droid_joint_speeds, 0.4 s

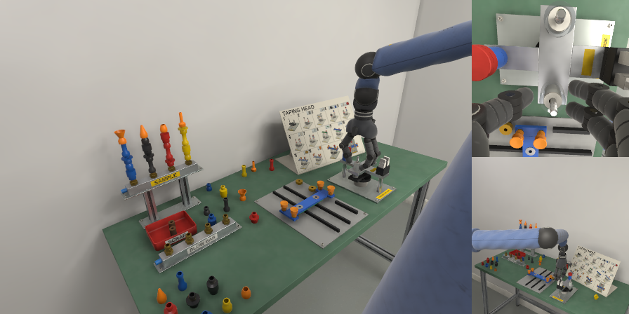R joints 110 57 -125 99 -71 8 -64, 748 -494 976, 0 0 -100, -97 -23 0, 41, tips 0 -33 177, 15 31 178, -15 31 178. Torso joints 772. Base. Camera 40 272 1495, 84 -32 -44, -39 -92 -7

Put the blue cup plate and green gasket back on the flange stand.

[0.09, -0.02, 0.01, 0.06, -0.07, 0.05, 0.07, 0.73, 0.000, 0.000, 0.000, 0.000, 0.000, 0.000, 0.000, 0.000, 0.000, 0.000, 0.000, 0.000, 0.000]
